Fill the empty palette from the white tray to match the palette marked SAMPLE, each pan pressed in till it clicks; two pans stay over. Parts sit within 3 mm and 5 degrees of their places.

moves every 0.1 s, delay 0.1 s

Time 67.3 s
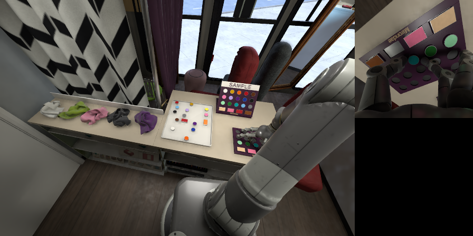C551 R627683346499600501429499570037t500469676i530618663m500529678r470619662e582539300

Rt500495501i500506495r500505495
R500499500i500503497r500505496
R500493500r500503497
R498487502501500500500t500501500i500503497
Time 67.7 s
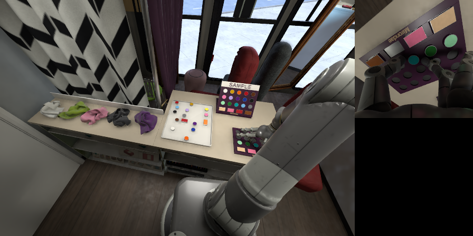C551 R627682346499600501429499570041t500465676i530621660m500530678r470620661e581538299

R489489512502500502500i500505496r500505496
R480497521503500503500t500503500
R485505516i500503497
R495508505501500501500r500505496
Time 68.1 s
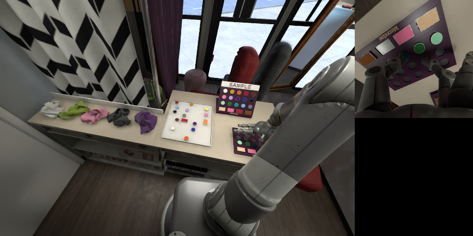C551 R621680352496600504429495570039t500467676i530625657m500530678r470622659e580538299

R500507500
R500509500r500502498
Rt500499500
R499508501
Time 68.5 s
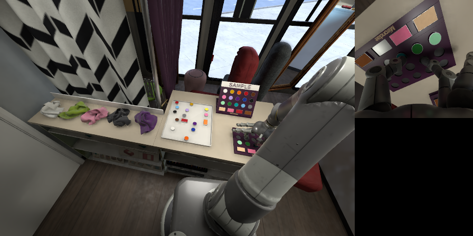C551 R621680352497600503429495570038t500469675i530625657m500530678r470625657e580538300

Rt500498501
hold
R499506501
R499498501
R495489503t500498502
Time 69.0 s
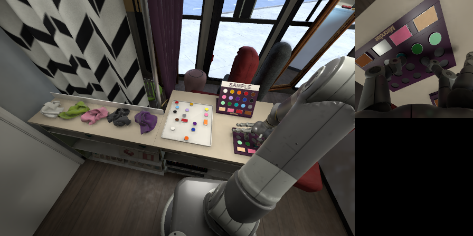C551 R621680352497600503429496570038t500469675i530625657m500530678r470625657e580538301

R483485509501499501500
R468487517t500501500
R457493523500499500500
R453498526499499500500
